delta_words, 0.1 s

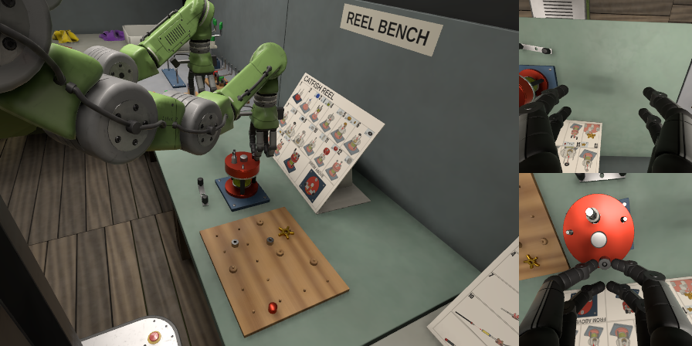R 31 458 755, 0 100 -1, -25 1 97, 17, tips 18 -18 147, 18 16 146, -18 9 144, -18 -9 144. L -163 385 949, 0 100 0, -43 0 90, 108, tips 18 62 147, 18 -62 146, -18 -62 147, -18 62 147. Base. Camera 588, 3 57 82, 100 -6 0

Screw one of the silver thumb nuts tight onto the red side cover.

R left 5 up 1 away 8 ccw 30 open 1t500500500i500500500m500503501r500497501 L right 0t501500500i500500501m500500500r500501500 B500500500
